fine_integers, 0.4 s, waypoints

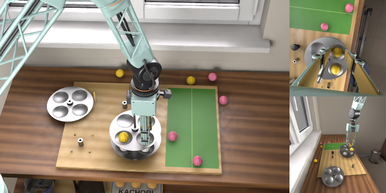R 375 -537 145, 0 0 -100, -100 1 0, 54. Base. Camera -663 -647 1509, 66 7 -75, 8 -100 -2
37543,-53743,14453,-22104,22291,-26,5420,0,0,0

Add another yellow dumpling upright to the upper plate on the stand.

39654,-56002,17688,-24221,19974,-17,5420,3,14,0
